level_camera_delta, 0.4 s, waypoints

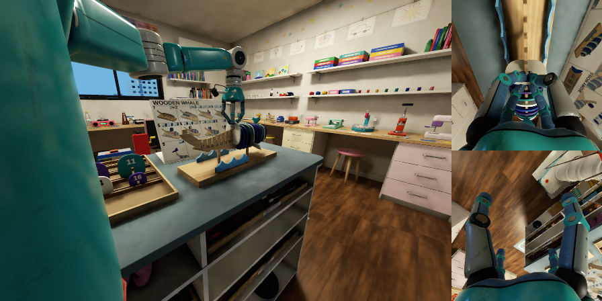R 353 -91 -64, 0 100 0, -62 0 78, 126, tips 0 -73 123, 72 0 123, 0 72 123, -72 0 123. L 28 69 601, 0 100 2, -100 0 7, 6, tips 0 9 122, 9 0 122, 0 -10 122, -10 0 123. Base. Head 52 17. Camera 1088, 0 30 95, 100 0 0

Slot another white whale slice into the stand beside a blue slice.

R501501499 L500514500498499499494t499484490i477502484m498522485r524502484 B500500500
